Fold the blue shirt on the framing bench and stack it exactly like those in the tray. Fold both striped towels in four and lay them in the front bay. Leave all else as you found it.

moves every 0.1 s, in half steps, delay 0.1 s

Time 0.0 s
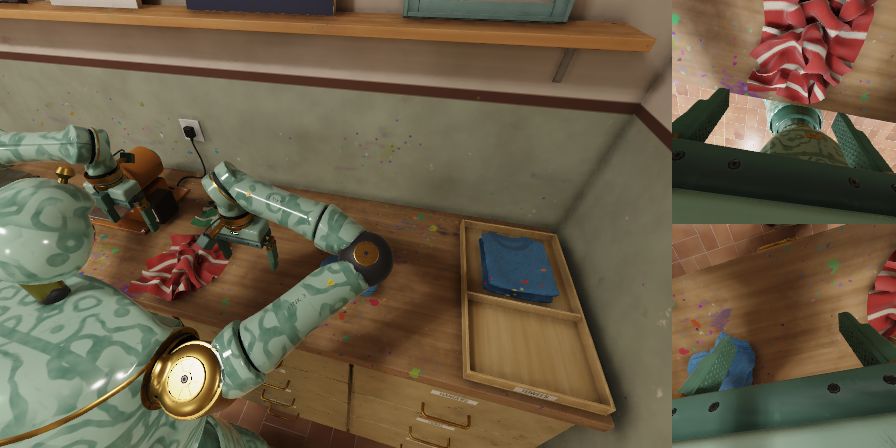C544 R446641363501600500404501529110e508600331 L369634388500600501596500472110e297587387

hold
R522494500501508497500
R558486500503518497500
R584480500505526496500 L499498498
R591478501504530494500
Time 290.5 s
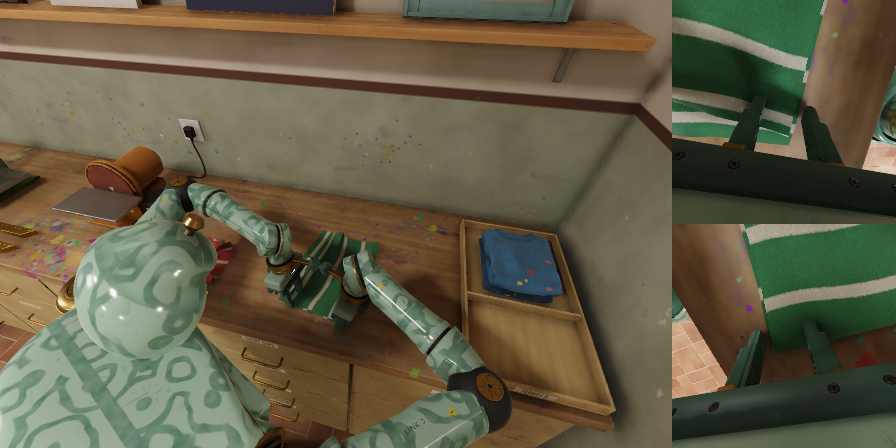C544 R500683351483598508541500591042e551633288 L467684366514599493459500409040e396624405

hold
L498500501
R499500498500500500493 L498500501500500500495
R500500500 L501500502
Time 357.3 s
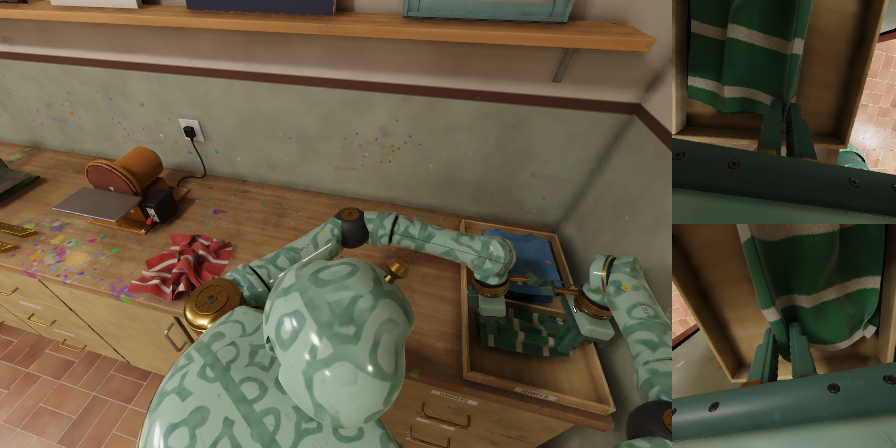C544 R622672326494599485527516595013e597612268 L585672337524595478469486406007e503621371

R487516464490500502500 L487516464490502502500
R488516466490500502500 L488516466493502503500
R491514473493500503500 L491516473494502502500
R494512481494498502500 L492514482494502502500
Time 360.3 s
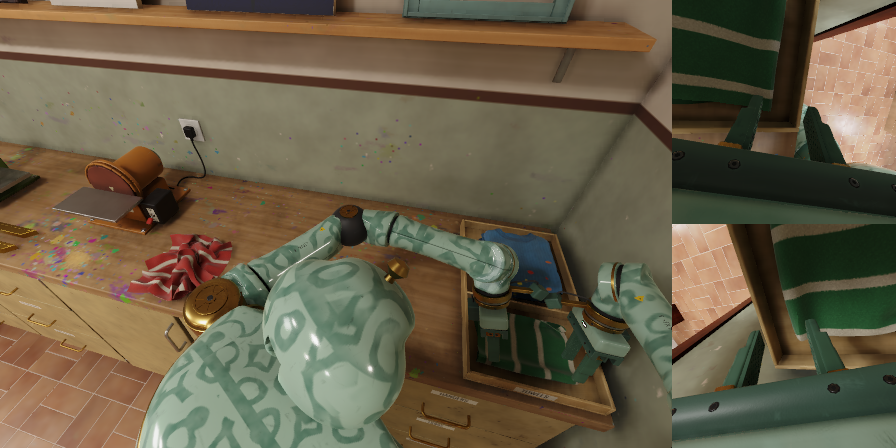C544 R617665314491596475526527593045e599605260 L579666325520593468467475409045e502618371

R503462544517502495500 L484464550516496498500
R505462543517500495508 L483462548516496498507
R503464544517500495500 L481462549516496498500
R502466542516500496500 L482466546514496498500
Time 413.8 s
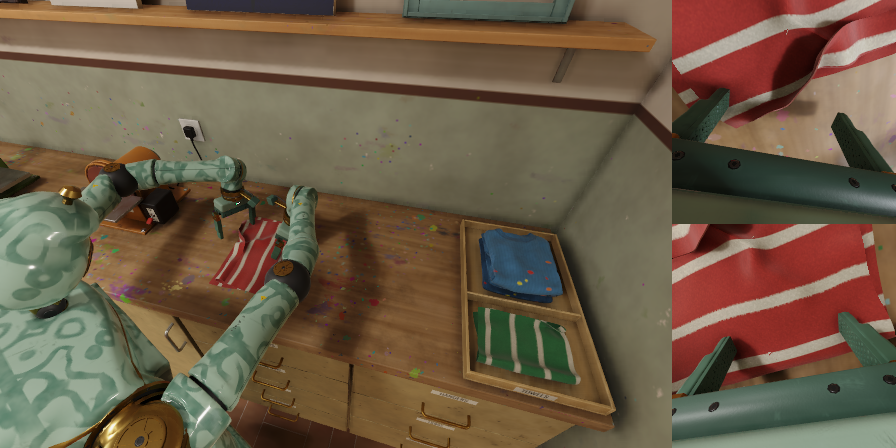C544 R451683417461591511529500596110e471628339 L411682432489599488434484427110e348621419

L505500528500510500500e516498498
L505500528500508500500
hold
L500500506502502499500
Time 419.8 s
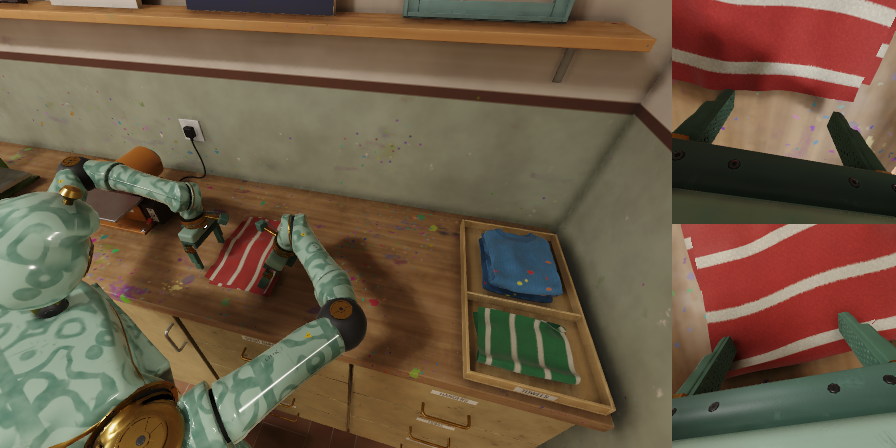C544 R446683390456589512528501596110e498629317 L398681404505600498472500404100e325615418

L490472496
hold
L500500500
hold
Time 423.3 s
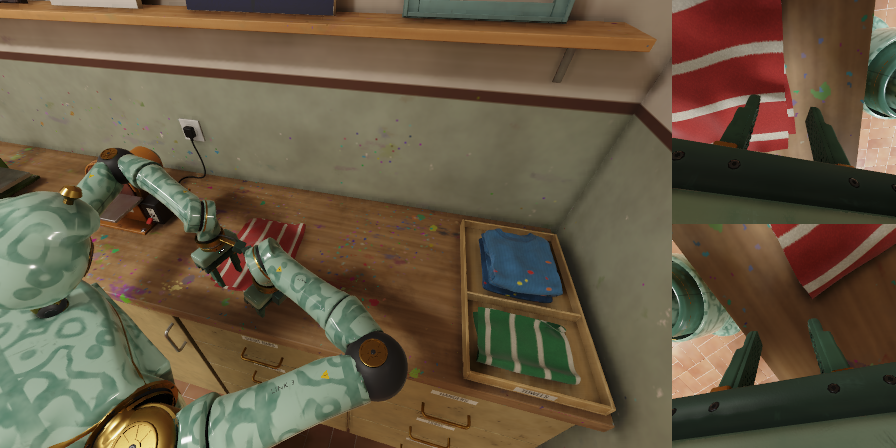C544 R453673354485598515558497581051e510615293 L422674377510599497444503418050e356608416

L499498498 B501495509
B503488524
B506480542
B508473557
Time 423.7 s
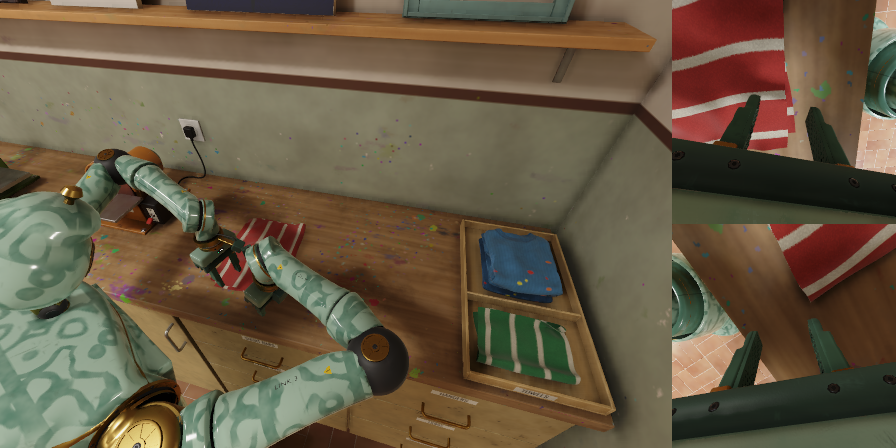C544 R453673356485598514556497583051e512615296 L421674378511599497446503416050e354608415

B510468566
B510466569
B510467568
B509471562
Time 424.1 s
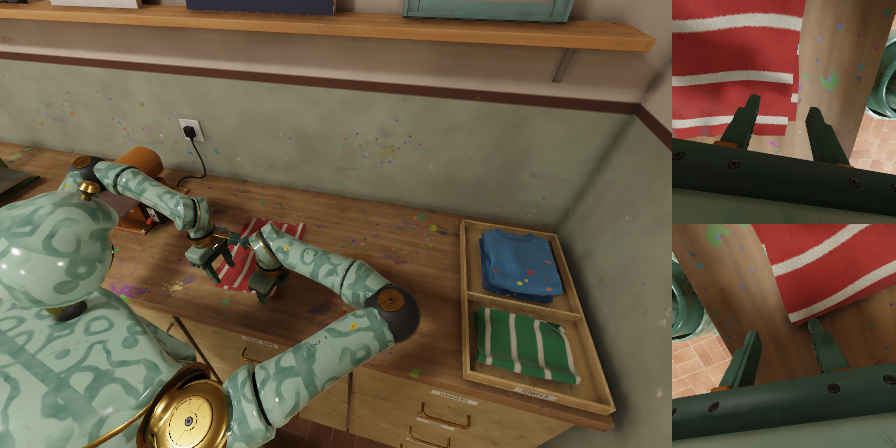C544 R452673365482598511540497592051e519615317 L416674381511599499462503408050e343608405

B507476550
B505484533
B502492516
hold
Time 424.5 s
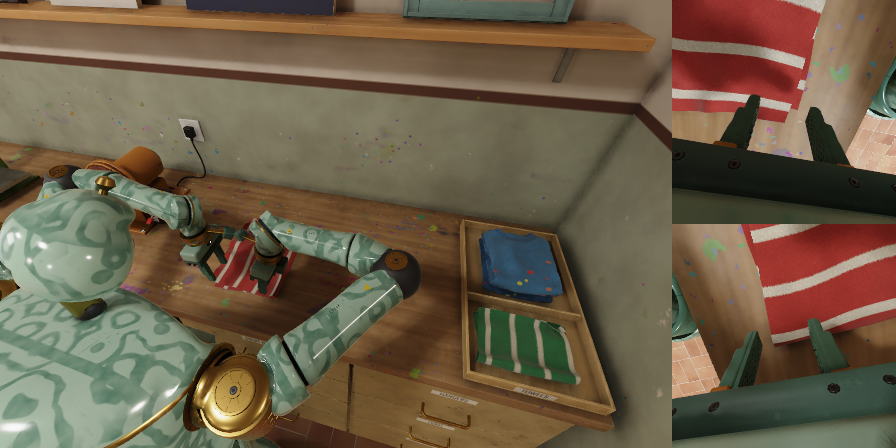C544 R449673373481598508526497597051e523615335 L412674383511599500476503403050e335609396

hold
hold
hold
R505524496 L500526496
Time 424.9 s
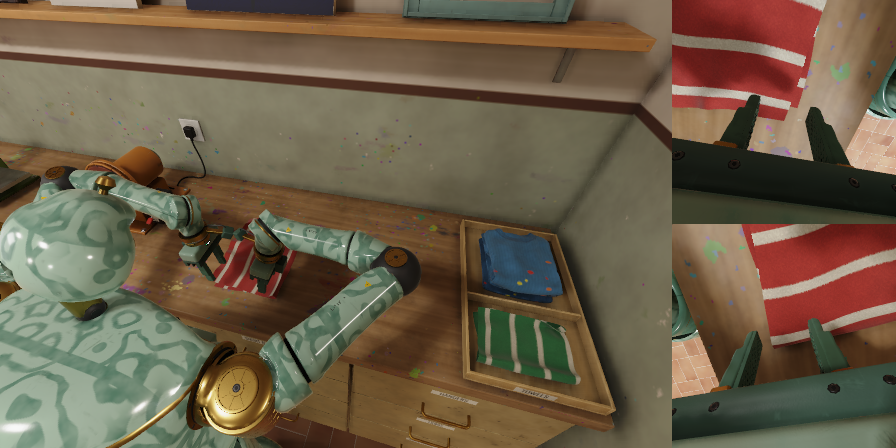C544 R448673373481598508525497597051e523615336 L411674383511599501476503403050e335608396

R508546492500502500500 L501548493500502500500
R506544493 L500546496
R503526497 L501528497
R499516498 L499516498
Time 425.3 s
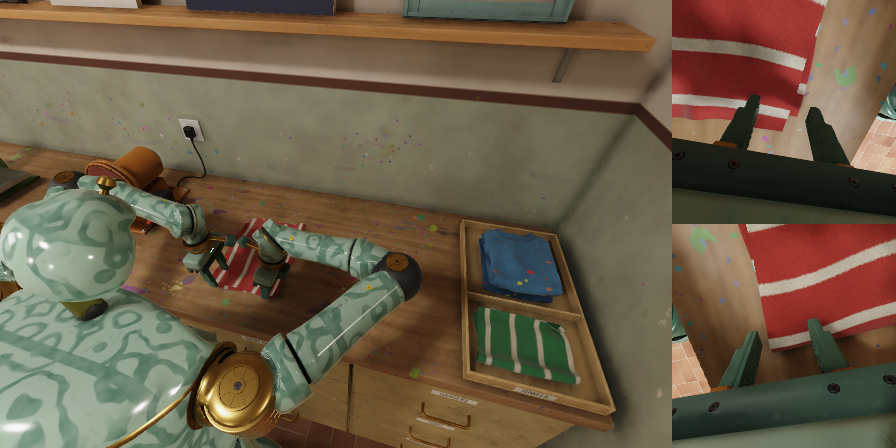C544 R450680372481598508526497596051e524619335 L412681382511599500475503403050e336613397

R499514498 L499514498
R499514498 L500514500
R499514498 L500514500
R499510498 L500508500
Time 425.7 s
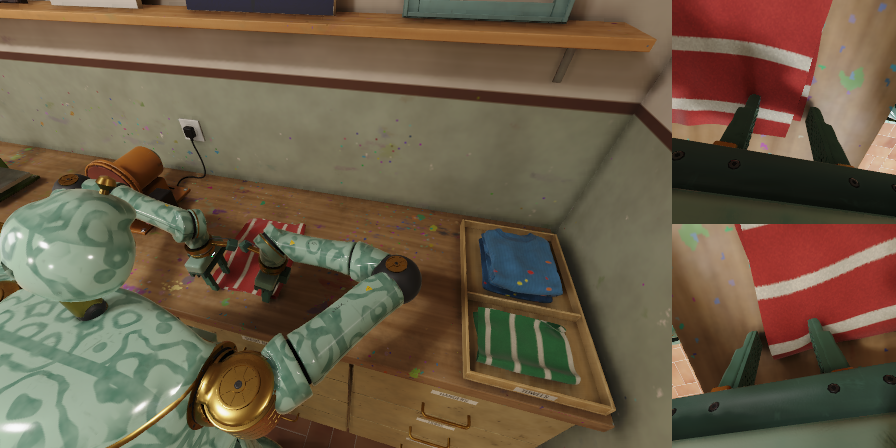C544 R450683372481598509526497596051e524621335 L412684382511599500475503403050e336616397

L499506498
hold
hold
hold
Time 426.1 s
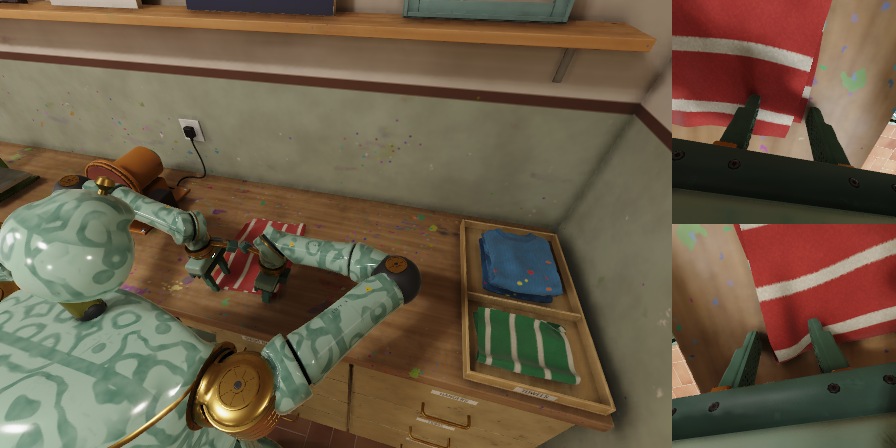C544 R450683372481598510526495596051e524621335 L412685382511599501475504403050e336616397

R502508499498500501493 L501504502498500501494
R503508503496500502487 L502504504498500501487
R502508504 L502504506
R502506506497500499490 L500504506498500501492
R503506507 L501506508
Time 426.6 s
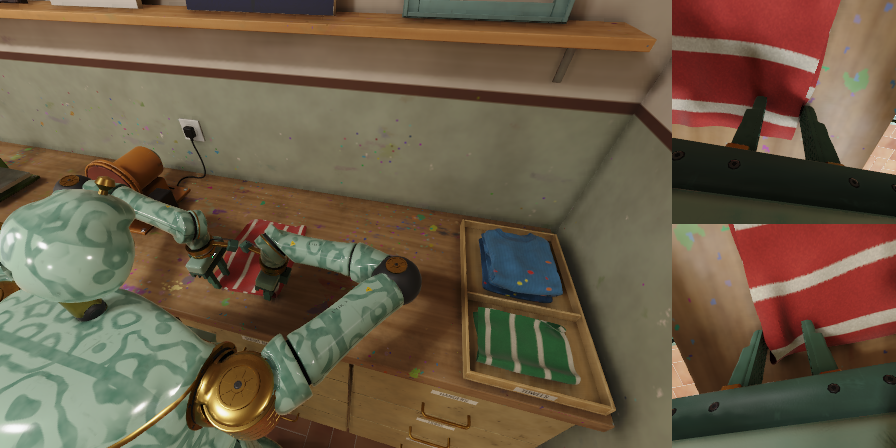C544 R450684373480598509526496597038e524621335 L412685383511599501475504403037e337616397

R502506506498500501496 L500506506498500501495
R503506507498502501500 L501506508
R503506507498502501493 L501506508500500500493
R504508509 L501506508
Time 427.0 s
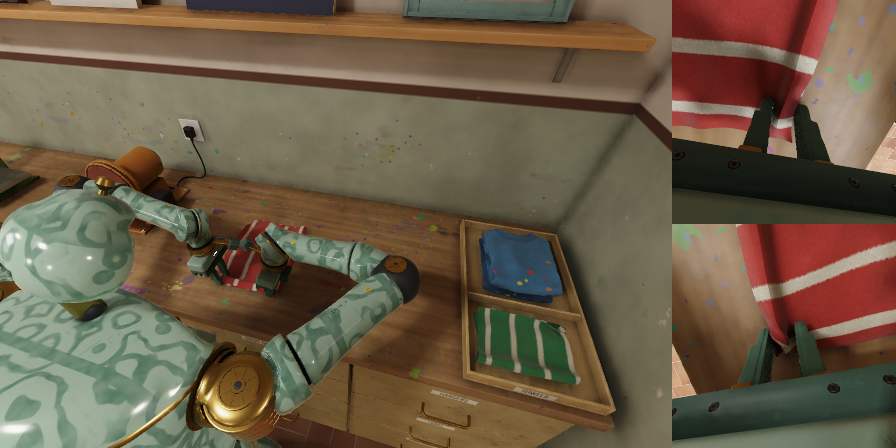C544 R450684374480598509526496597024e524621336 L412685384511599501475503403024e337616397

R503508507499500498493 L501506508500500500494
R503508507 L501506508
R505508507499500498496 L501506508498500501497
R505508507 L501506508
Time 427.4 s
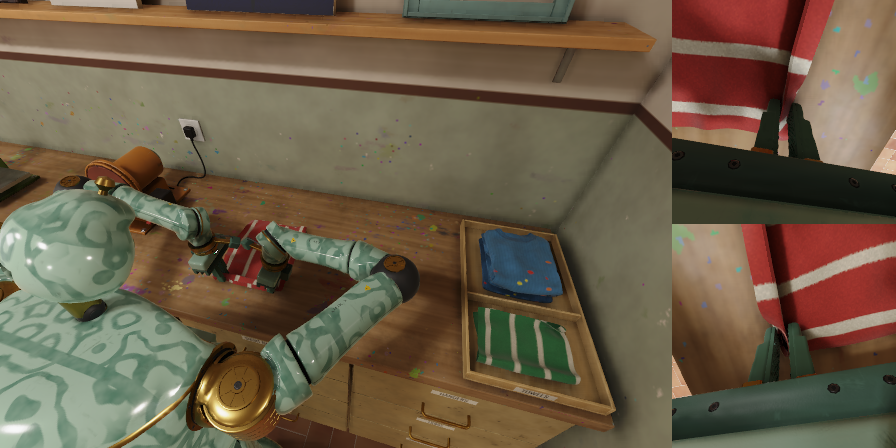C544 R450683375481598509526496597011e523621336 L412685385511599501475504403011e337616397

R503508507 L501506508
R504508509 L499506509
R504508509 L500506511
hold
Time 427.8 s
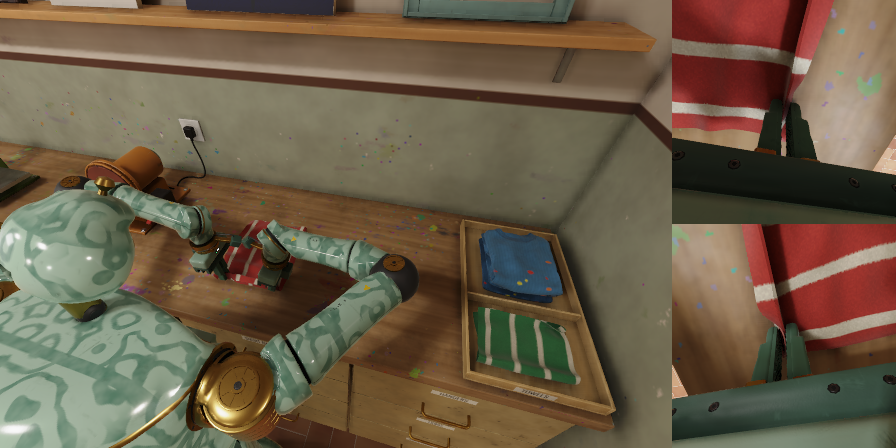C544 R451683377481598509526496597007e523621336 L413685386511599500475503403007e337617397

hold
hold
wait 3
R502500506 L500498506
R502492510 L502490510
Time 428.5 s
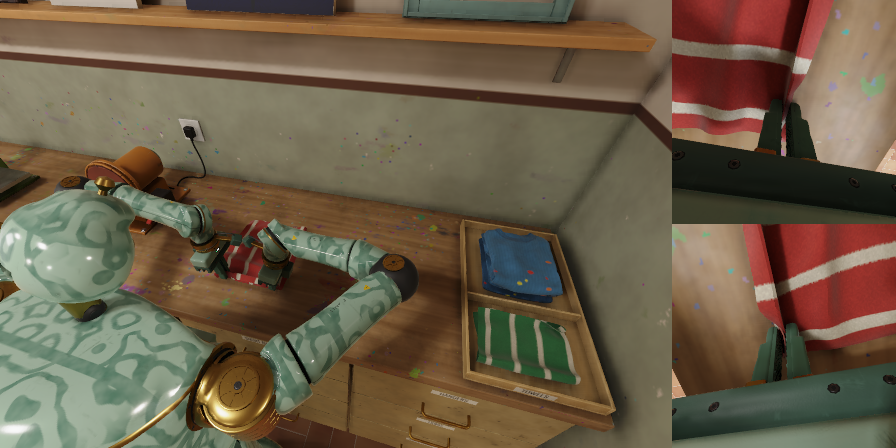C544 R451683377481598509526496597007e523621337 L413685387511599500475503403007e337617397

R500486511500500500495 L503484514500500500495
R498480512 L503478514
R501474517 L505470517
R504466526500502500500 L506466526
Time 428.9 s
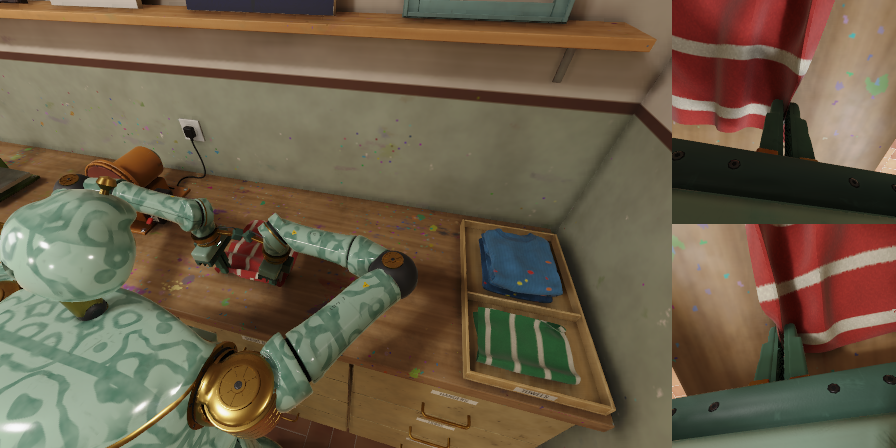C544 R451680380481598509526496597004e523620337 L414681390511599500475503403004e337615397

R508462529 L506464530
R507462532 L506462530
R507464532 L506462530
R507462532 L507462534500502500500
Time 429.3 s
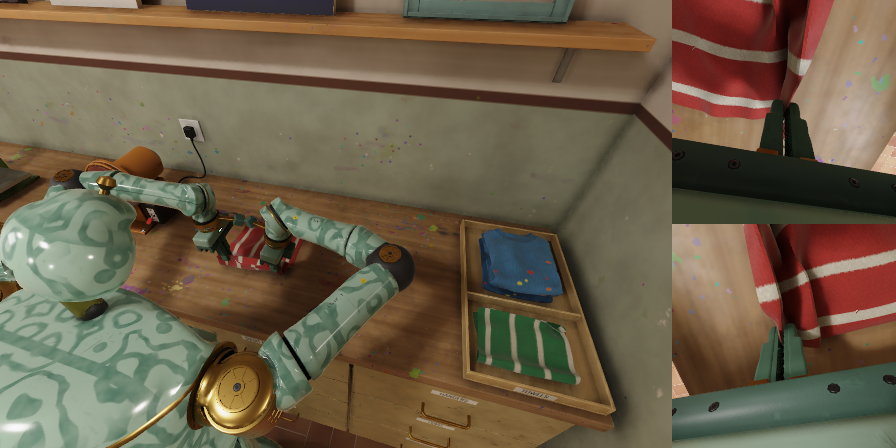C544 R452673386481598509527497596004e521616338 L415674396511599500475503403004e337612396

R510460539 L510460539
R511458547498502501500 L510458546
R510456550 L511456552498502501500
R510460550 L511460552
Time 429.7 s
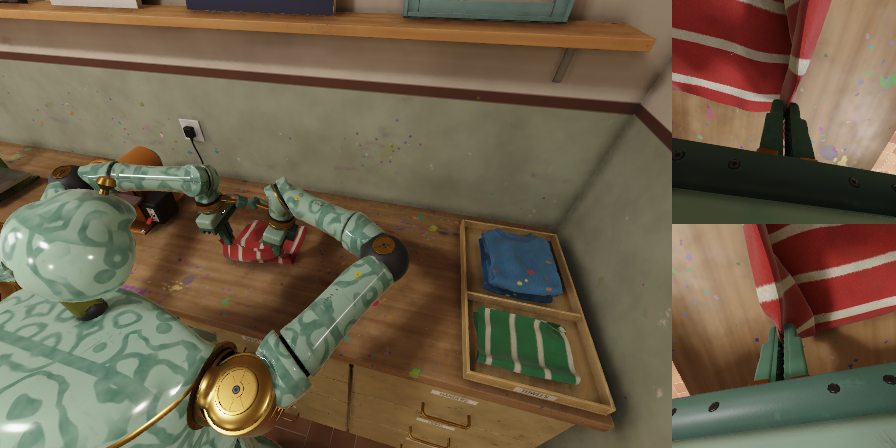C544 R454665395480598508527498596004e518612341 L417665405511599500474502403004e339608396

R510486546499500498500 L510484546
R508514540 L510512539499500498500
R507528538498502501500 L507528538
R506530536 L507530538498502501500
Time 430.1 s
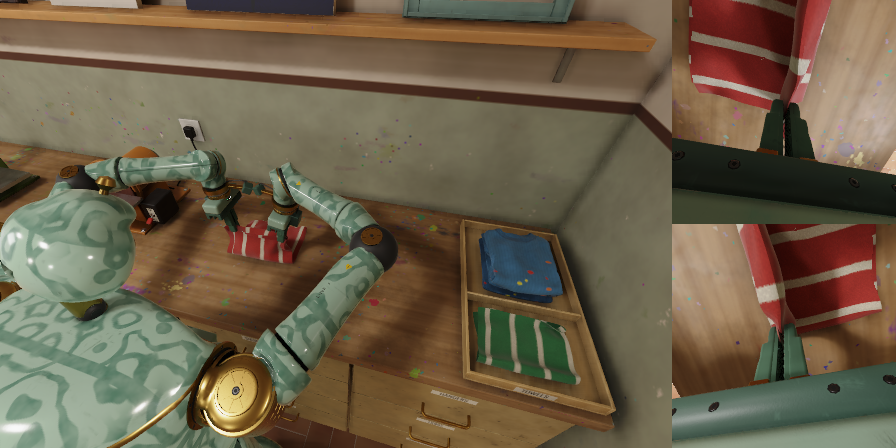C544 R456663404481598507527499596004e513610345 L419664415511599498474501404004e343608396

R508530536 L509530537
R508530536500500500500 L508528536
R506530536 L508528536
R506526536 L507528538
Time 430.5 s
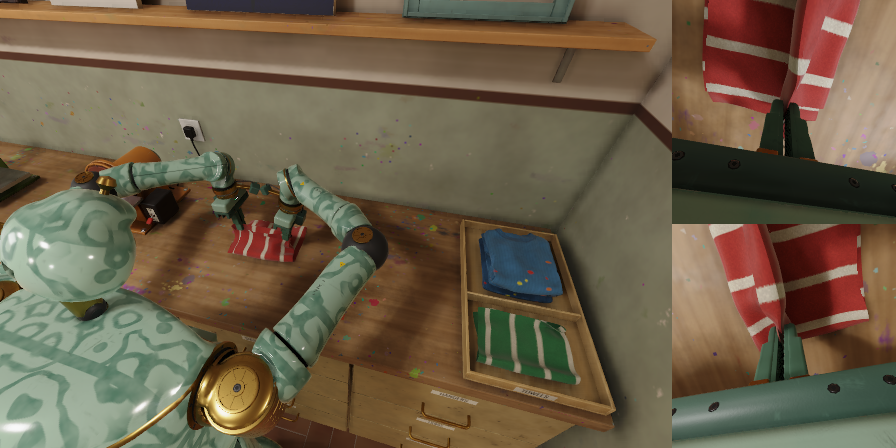C544 R458669412480598505528501596004e509614348 L420670423510599497473500404004e348614397

R508526536 L509526537
R509524533502502499500 L507524534499502498500
R504516520 L505516522
L501506508502500499500
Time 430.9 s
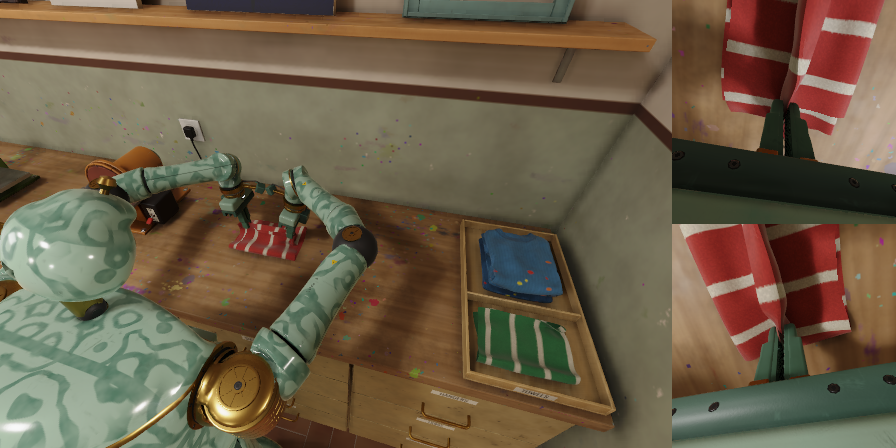C544 R459675419480598506528500596004e505617352 L422676430510599496472499404004e352619398

hold
hold
R500500500
R500500500
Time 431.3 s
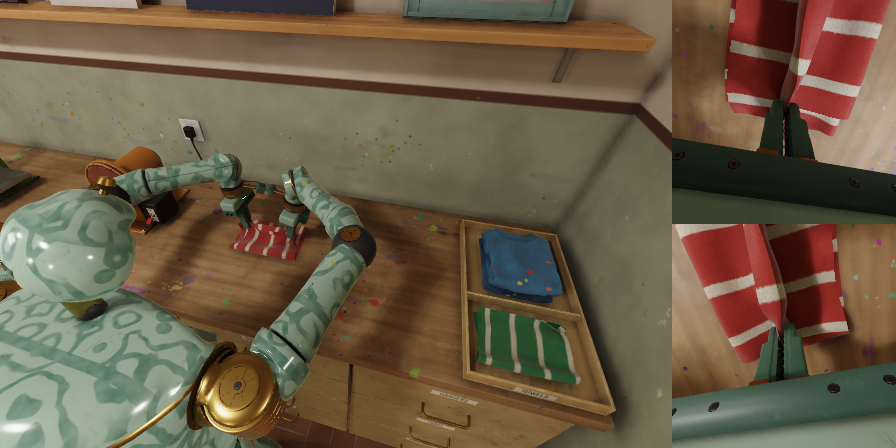C544 R459675419480598506528500596004e504618353 L422676431510599497472500404004e353619398

R500494500 L500494500
R500482500 L500482504
R501476502 L500474506
R500474504 L503472507
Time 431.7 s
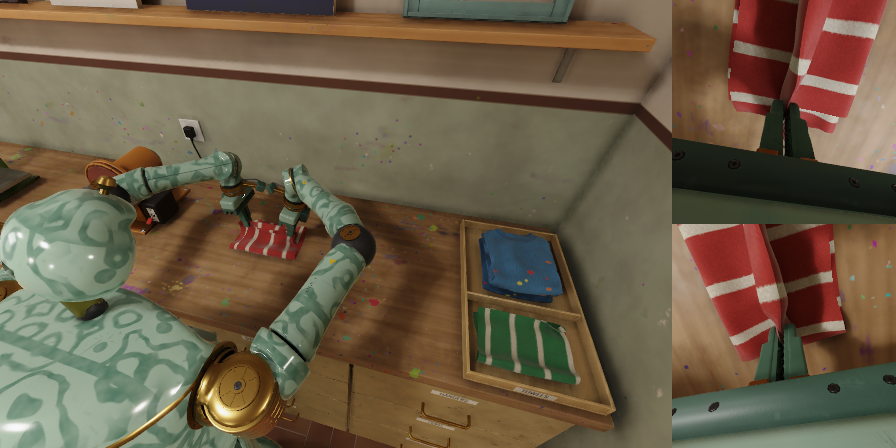C544 R459673420480598506528500596004e504617353 L422674432510599497472500404004e353619398

R500480506 L504480509
R505490511 L506492515
R505500513 L505500517
R503504514 L505504517
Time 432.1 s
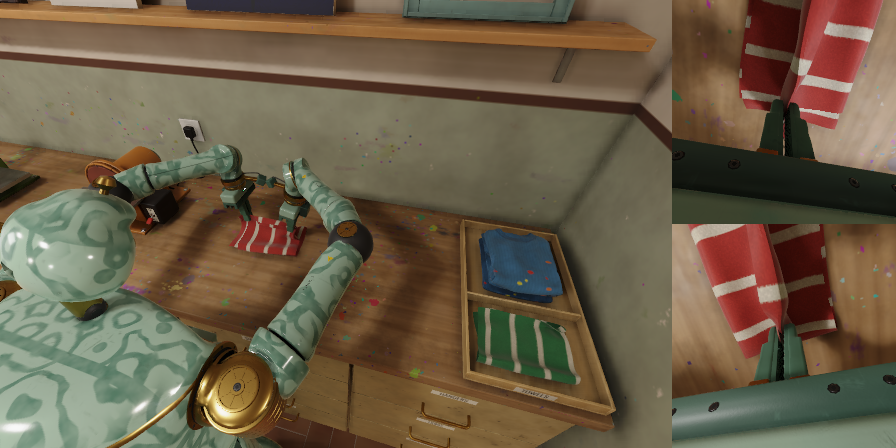C544 R460670422480598506528500596004e503615353 L423671434510599497472500404004e356617397

R503506512 L505508517
R505512511 L504514516
R505520511 L503518512
R502522510 L503520512
